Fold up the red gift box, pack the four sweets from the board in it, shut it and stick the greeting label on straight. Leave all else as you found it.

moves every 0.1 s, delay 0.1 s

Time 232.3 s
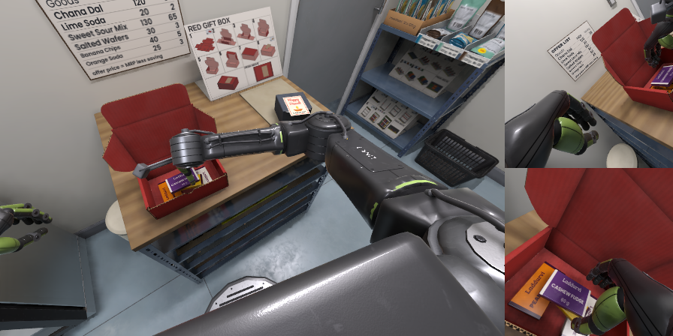C554 R452622336499600500451499587068t516505625i521588626m503589625r487589621l472590609e541574325 L390599284496591542507542410006t515464624i521442626m504442625r488442622l472440609e390571166 E480554

R503459494 L513504497500510499500e502501498
R501466498501500500500 L518507496500514498500e501500499
R499469500501500501500 L522509496501516498500e502504500
R498471501501500501500 L523510496501517497500e503510502
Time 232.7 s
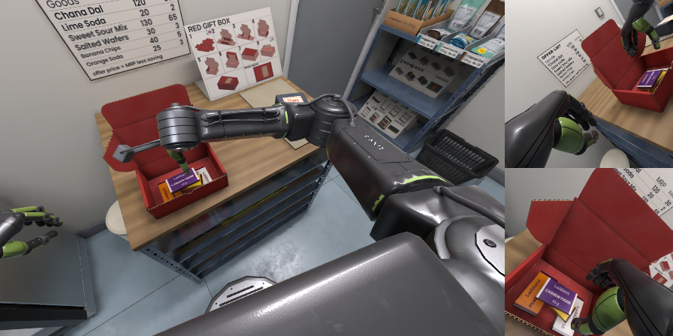C554 R453604333499600502451498587068t516505625i521588626m503589625r487589621l472590609e540566327 L396602283504591542495542409006t515464624i521442626m504442625r488442622l472440609e391572166 E480554

R498471502502500501500 L524510496501518497500e504515504
R498471502 L526510496501519497500e500512508
R498471502502500501500 L526510497500519498500e496508510
R498470502 L525510497500519498500e494506512
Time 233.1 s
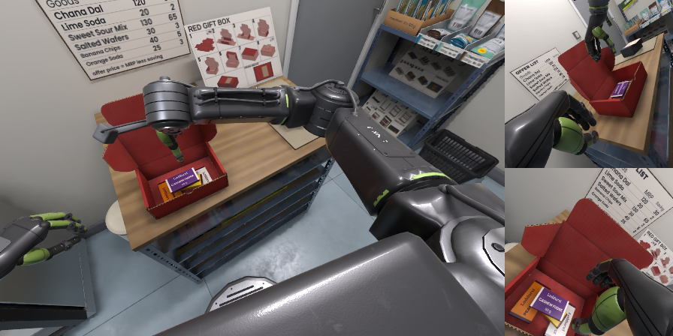C554 R451591334497600504451495587068t516505625i521588626m503589625r487589621l472590609e539559328 L406607282520590540473544415006t515464624i521442626m504442625r488442622l472440609e392577168 E480554

R498470502502500501500 L525510496501519497500
R498471501 L525510496501518497500
R498471501501500501500 L525510496500518497500
R498471502502500501500 L526510497500519498500
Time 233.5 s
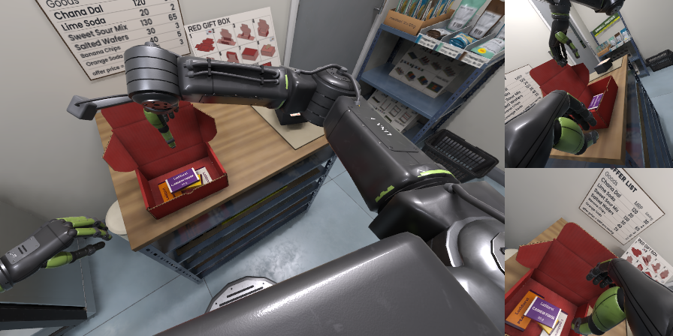C554 R450579335496600507451492587068t516505625i521588626m503589625r487589621l472590609e536552329 L418612280533588533451546426006t515464624i521442626m504442625r488442622l472440609e390581173 E480554

R498472502502500501500 L526510497500519498500
R497474504502500501500e494484499 L524510498500516498500
R495477507e494484499 L524509501501514498500e496511520
R489480515502500501500e491487498 L528511507501512498500
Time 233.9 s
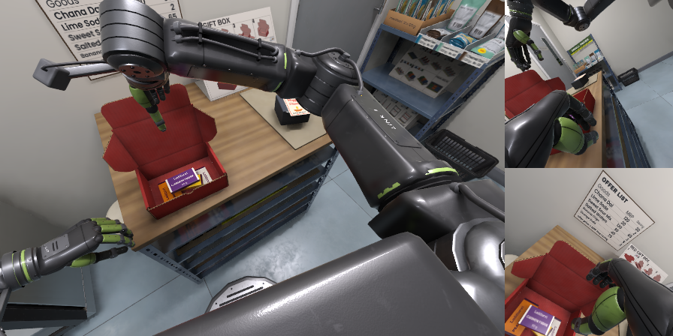C554 R448567337495599509451489587068t516505625i521588626m503589625r487589621l472590609e534546328 L429617279544587522435548442006t515464624i521442626m504442625r488442622l472440609e387584182 E480554

R483484525503500502500e487489496 L533513514500509498500
R477488535503500503500 L536514520500505499500
R474493541503500503500 L536514523500502500500
R472495542504500503500 L535512525
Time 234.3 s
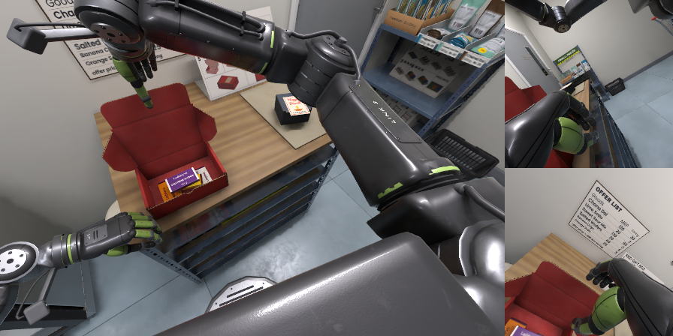C554 R440560348493599512451486586068t516505625i521588626m503589625r487589621l472590609e528540327 L442622284549586516428550452006t515464624i521442626m504442625r488442622l472440609e388594194 E480554

R473500541505500502500e474494490 L535513526
R480513531504500502500e482495493 L527511528
R491532516e494508499 L515507530
R499533505 L506505522
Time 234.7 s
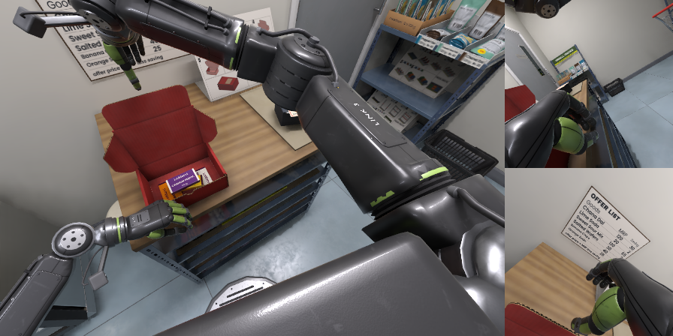C554 R428562365490598517451481585068t516505625i521588626m503589625r487589621l473590609e519539323 L456630296549586515428550452006t515464624i521442626m504442625r488442622l472440609e395605207 E480554

R501515500 L502500509
L501499501
hold
hold
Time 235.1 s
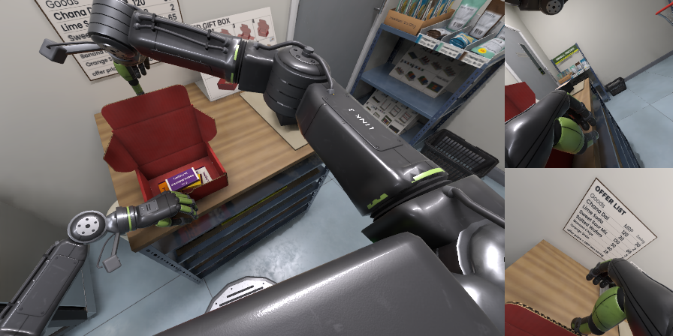C554 R427571366490598518452480585068t516505625i521588626m503589625r487589621l472590609e519543323 L457631302549586516428550452006t515464624i521442626m504442625r488442622l473440609e397607213 E480554

hold
R502499500
R503499501
hold
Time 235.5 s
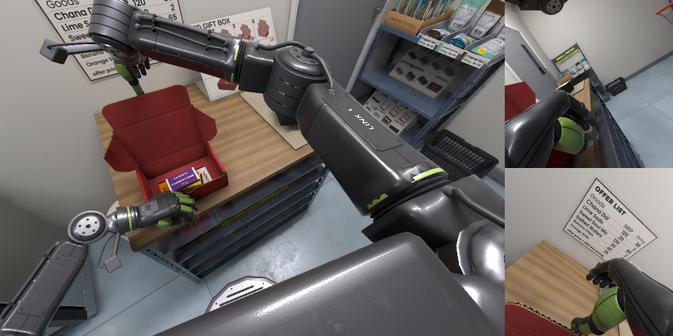C554 R427571367490598518452479585068t516505625i521588626m503589625r487589621l472590609e519543323 L457631302549586516428550452006t515464624i521442626m504442625r488442622l473440609e397607213 E480554

R503498499
R502498499
Ll499499500
R503499496t499505500i500494500m501493500r500495500l500495500
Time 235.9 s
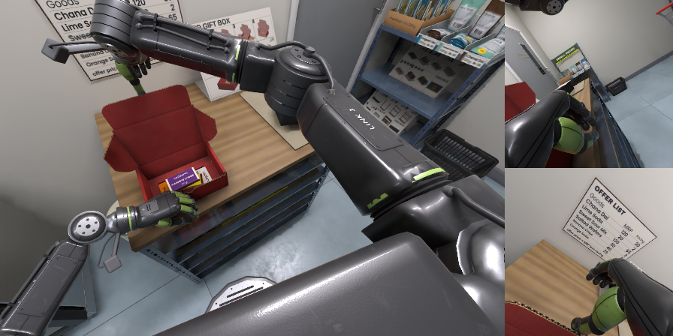C554 R428571367490598518452479585068t516505625i521588626m503589625r487589621l472590609e519543323 L457631302549586516428550452006t515464624i521442626m504442625r488442622l473440609e397607213 E480554

R510499485t499510500i500490500m501490500
R518500474m500495500r500495500l500495500
R521500470500499500500t500502500m500496500r500495500l500495500
R520502470t500497500m499500500r500495500
